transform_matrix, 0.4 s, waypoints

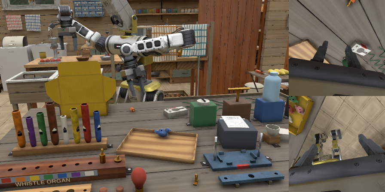R 345 -209 315, 0 0 -100, 0 -100 0, 110. L 383 328 135, -3 27 -96, -97 23 10, 47. Base. Camera 1270 1005 469, -77 -56 -30, -58 81 -2
right matrix: 1.000 0.000 0.000 0.345 0.000 -1.000 0.000 -0.209 0.000 0.000 -1.000 0.315; gripper: 0.110
left matrix: -0.249 -0.968 -0.032 0.383 -0.935 0.232 0.270 0.328 -0.254 0.097 -0.962 0.135; gripper: 0.047
base: 0.000 0.000 0.000

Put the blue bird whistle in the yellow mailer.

left matrix: -0.054 -0.991 -0.124 0.448 -0.966 0.020 0.259 0.440 -0.254 0.134 -0.958 0.129; gripper: 0.050
